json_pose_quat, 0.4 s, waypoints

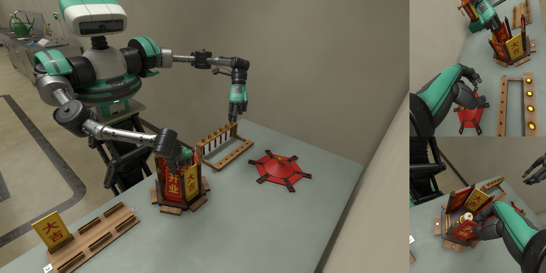R 543 -70 164, -9 -7 -99, -42 91 -3, 0, tips 15 40 124, 23 51 125, 6 53 124, -10 43 56, -22 42 51. L 536 273 242, 0 0 -100, -58 81 0, 34, tips 15 -22 124, 24 -71 125, 6 -71 126, -10 -40 66, -21 -39 59. Base. Camera 1018 -415 689, -57 61 -55, 73 68 -1
{"right": {"position": [0.543, -0.070, 0.164], "rotation": [0.052, 0.216, -0.975, 0.025], "gripper": 0.000, "thumb": [0.015, 0.040, 0.124], "index": [0.023, 0.051, 0.125], "middle": [0.006, 0.053, 0.124], "ring": [-0.010, 0.043, 0.056], "little": [-0.022, 0.042, 0.051]}, "left": {"position": [0.536, 0.273, 0.242], "rotation": [0.002, 0.305, -0.952, 0.000], "gripper": 0.034, "thumb": [0.015, -0.022, 0.124], "index": [0.024, -0.071, 0.125], "middle": [0.006, -0.071, 0.126], "ring": [-0.010, -0.040, 0.066], "little": [-0.021, -0.039, 0.059]}, "base": [0.000, 0.000, 0.000]}

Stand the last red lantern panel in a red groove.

{"right": {"position": [0.544, -0.083, 0.161], "rotation": [0.045, 0.219, -0.975, -0.019], "thumb": [0.025, 0.083, 0.096], "index": [0.015, 0.022, 0.107], "middle": [0.005, 0.034, 0.112], "ring": [-0.011, 0.043, 0.056], "little": [-0.021, 0.041, 0.052]}, "left": {"position": [0.536, 0.272, 0.242], "index": [0.024, -0.071, 0.126], "ring": [-0.010, -0.040, 0.065], "little": [-0.022, -0.040, 0.059]}}
